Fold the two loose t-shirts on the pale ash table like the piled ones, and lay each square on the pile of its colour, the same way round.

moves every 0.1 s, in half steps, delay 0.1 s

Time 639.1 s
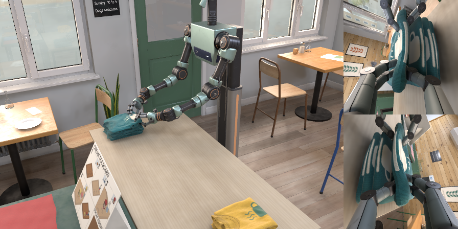C525 R420732751465529411467407483003t500492642i512512646m488511645e508689838 L434733724408529525534593517004t500508642i512487646m488487646e557689739

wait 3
R501500502502500495500 L500500500503502496500
R500502500506500490500 L500500500505502493500
R499502498507500487500 L500502500507500487500
R499502498508500485500 L497502499508500485500
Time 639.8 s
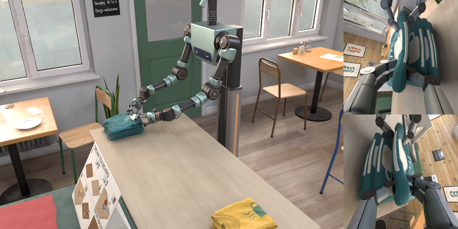C525 R420733751467533412461410481003t500491643i512512646m488511645e507689837 L434733724410533527539590519004t500508642i512487646m488487646e556689738

R499502498509500484500 L497504499509500484500
R497502499509500484500 L497504499508500485500
R499502498508500485500 L499504498506500486500
R498502501506500486500t500517491i500484493 L500504500506500486500t500483491
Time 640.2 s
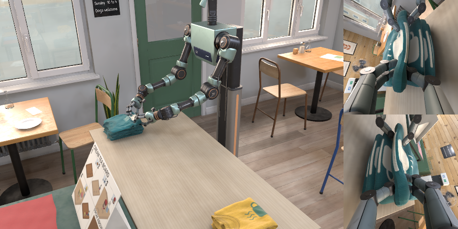C525 R420734751471542414451416476003t500491643i512512646m488511645e505688836 L433734724414541529548584524004t500508643i512487646m488487646e554688737

R500500500509500482500t500512494i500489495m500489495 L502500499508500485500t500489494i500512495m500512495
R500496500511500478500t500501500i500497499m500498499 L503498501509500482500t500500499i500504499m500504499
R503494501514500475500t500493502i500503501m500504501 L503494501510500481500t500508503i500498501m500498501
R504494503515500472500t500492502i500505501m500504501 L501492502512500480500t500509503i500496501m500497501
